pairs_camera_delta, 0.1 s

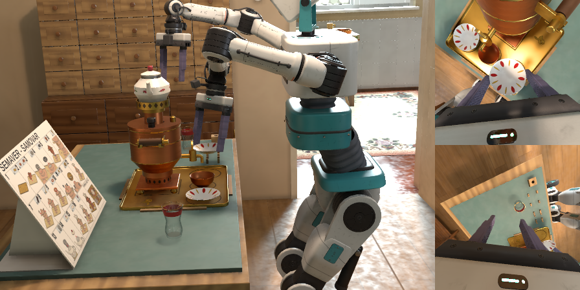R -169 -254 2291, -3 99 16, 86 11 -50, 71. L -31 1 1996, -14 99 9, -71 -16 69, 102. Base. Camera 675, -4 -96 -28

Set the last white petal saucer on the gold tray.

R: position x=+0 y=+0 z=+0 rotation rx=-0.1 ry=+0.0 rz=+0.0 | L: position x=-8 y=+40 z=+20 rotation rx=+0.3 ry=+0.0 rz=+0.3 grip=-6 | base forward=+0 left=+0 turn_left=+0.0
